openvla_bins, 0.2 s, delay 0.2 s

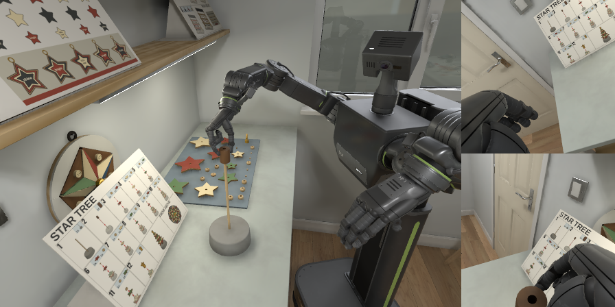R -18 -8 752, 25 97 3, -91 24 -34, 13, tips 13 22 104, 13 57 105, 5 38 53, -8 35 47, -18 35 43. L 240 132 471, 5 87 50, 99 -11 11, 81, tips 13 10 103, 18 -89 104, 3 -90 105, -11 -90 102, -24 -88 86. Base. Camera 704, -5 -87 -49

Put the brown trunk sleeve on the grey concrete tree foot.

128 131 130 128 128 128 0 128 128 128 128 128 128 128 128 128 128 128 128 128 128 128 128 128 128 128 128 128 255 128 128 128 128 128 128 128 128 128 128 128 128 128 128 128 128 128 128
